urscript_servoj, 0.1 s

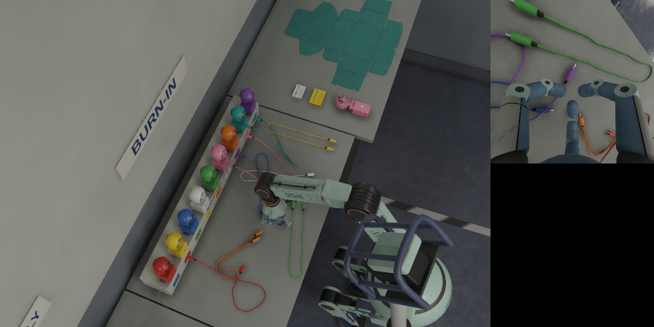R joints -1 12 91 4 78 -99, 442 27 52, -24 7 -97, -14 99 11, 21, tips 0 -19 132, 16 9 132, -16 10 132. Torso joints 53. Base. Camera 211 709 1868, 22 -42 -88, -92 -40 -4
servoj([-0.0205, 0.2084, 1.5799, 0.0723, 1.3573, -1.7230])
rq_move(217)
set_thumb([0.000, -0.019, 0.132])
set_index([0.016, 0.009, 0.132])
set_middle([-0.016, 0.010, 0.132])
set_torso([0.053])
set_base([0.000, 0.000, 0.0000])

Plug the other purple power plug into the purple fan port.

servoj([0.0020, 0.3353, 1.4238, 0.1175, 1.5425, -1.7677])
rq_move(215)
set_thumb([0.000, -0.019, 0.133])
set_index([0.017, 0.009, 0.133])
set_middle([-0.016, 0.010, 0.133])
set_base([0.000, 0.000, 0.0001])
